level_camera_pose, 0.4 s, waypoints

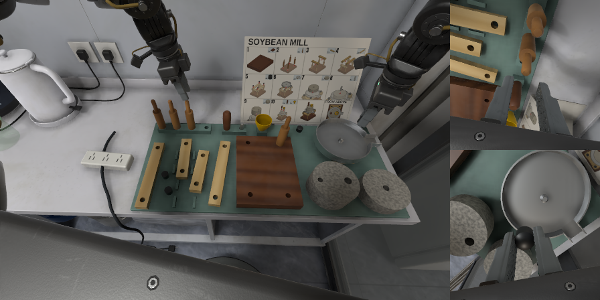R 385 417 397, -1 100 0, 53 0 85, 22. L -122 419 510, 21 98 -1, 3 0 100, 29. Base. Head 12 55. Camera 1378, 0 82 57, 100 0 0
R596604349499600500553500585022 L469605378521598499503500600029 B500500500 E500500

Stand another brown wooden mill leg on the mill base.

R596604349499600500553500585000 L470620377521598500502500600029
